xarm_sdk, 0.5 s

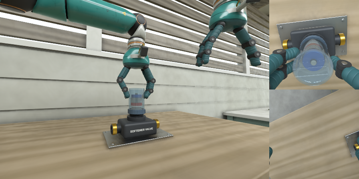R 458 -268 1074, 0 0 -100, 0 100 0, 126, tips 0 -75 146, 12 74 147, -12 74 147. L 539 -23 984, -1 0 -100, -20 98 0, 44, tips 0 31 145, 12 -31 146, -12 -31 147. Base. Camera 183 -3 981, 100 -4 5, -4 -100 0
right.set_servo_cartesian([458.4, -267.6, 1073.9, 179.8, 0.2, 180.0])
right.set_gripper_position(850)
right.move_thumb(0.0, -74.9, 145.6)
right.move_index(11.5, 73.7, 146.7)
right.move_middle(-11.5, 73.7, 146.7)
left.set_servo_cartesian([539.4, -22.7, 984.3, 179.9, -0.4, -168.7])
left.set_gripper_position(299)
left.move_thumb(0.0, 30.8, 145.0)
left.move_index(11.5, -30.5, 146.3)
left.move_middle(-11.5, -31.0, 146.5)
base.move(0.0, 0.0, 0.0)

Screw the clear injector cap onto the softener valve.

right.set_servo_cartesian([458.6, -267.6, 1073.7, 179.8, 0.2, 180.0])
right.move_index(11.5, 73.6, 146.8)
right.move_middle(-11.5, 73.6, 146.8)
left.set_servo_cartesian([539.5, -22.2, 980.6, 179.8, -0.4, -185.9])
left.set_gripper_position(199)
left.move_thumb(0.0, 11.3, 139.1)
left.move_index(11.5, -14.9, 142.4)
left.move_middle(-11.5, -14.4, 142.6)
base.move(-0.3, 0.1, 0.0)
